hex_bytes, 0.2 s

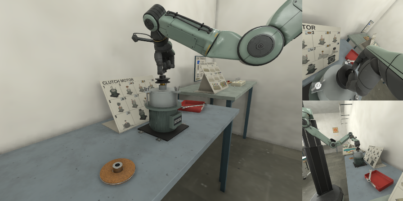R 59 49 717, 4 99 10, 38 -11 92, 6, tips 22 36 128, 24 69 130, 8 52 89, -13 48 79. Base. Camera 337, -1 24 97, 100 4 0

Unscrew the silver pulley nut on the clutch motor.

800800800800800800FFF80D83F7DF8197C37D88008007DA8008017D7800800800
